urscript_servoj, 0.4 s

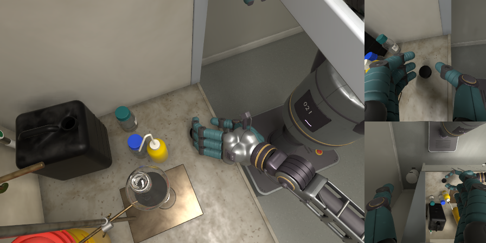R joints 14 -9 16 105 -17 85 -86, 445 -327 1421, 0 0 -100, 0 100 0, 202, tips 0 -119 232, 37 116 235, 0 116 235, -37 116 235. L joints 63 87 70 129 -112 33 69, 606 -85 992, 34 -78 -53, -92 -16 -35, 63, tips 0 47 232, 37 -44 234, 0 -44 234, -37 -44 234. Torso joints 172. Camera 796 168 1786, -13 -36 -93, -93 37 -2
servoj([0.2497, -0.1636, 0.2838, 1.8361, -0.3049, 1.4770, -1.5095]) # right
rq_move(0) # right
set_thumb([0.000, -0.119, 0.232]) # right
set_index([0.037, 0.116, 0.235]) # right
set_middle([0.000, 0.116, 0.235]) # right
set_ring([-0.037, 0.116, 0.235]) # right
servoj([1.0942, 1.5250, 1.2195, 2.2522, -1.9536, 0.5826, 1.2094]) # left
rq_move(176) # left
set_thumb([0.000, 0.047, 0.232]) # left
set_index([0.037, -0.044, 0.234]) # left
set_middle([0.000, -0.044, 0.234]) # left
set_ring([-0.037, -0.044, 0.234]) # left
set_torso([0.172])

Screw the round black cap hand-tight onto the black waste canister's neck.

servoj([1.0993, 1.5320, 1.2234, 2.2582, -1.9867, 0.5920, 1.2315]) # left
set_index([0.037, -0.044, 0.235]) # left
set_middle([0.000, -0.044, 0.235]) # left
set_ring([-0.037, -0.044, 0.235]) # left
